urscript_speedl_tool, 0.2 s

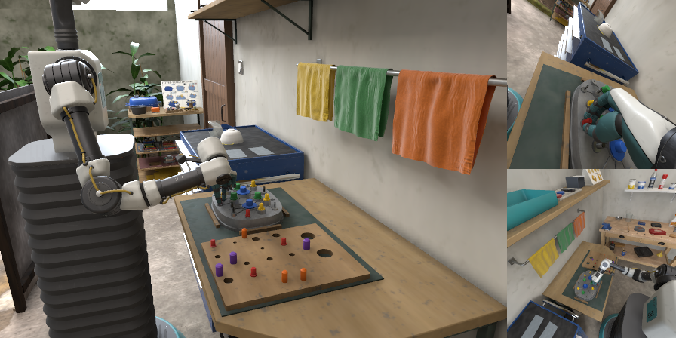R -118 467 1137, 1 100 7, 15 -7 99, 5, tips 15 35 125, 24 56 125, 6 55 125, -10 42 59, -21 41 53. Base. Camera 535, -1 31 95, 100 2 0

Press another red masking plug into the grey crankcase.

speedl(in_tool([0.000, -0.001, -0.002, 0.00, 0.00, 0.00]), a=5)
rq_move(255)
set_thumb([-0.001, -0.009, 0.001])
set_index([0.003, 0.006, -0.001])
set_middle([0.001, 0.008, 0.000])
set_ring([0.000, 0.000, 0.000])
set_little([-0.003, -0.004, 0.008])
set_base([0.000, 0.000, 0.00])
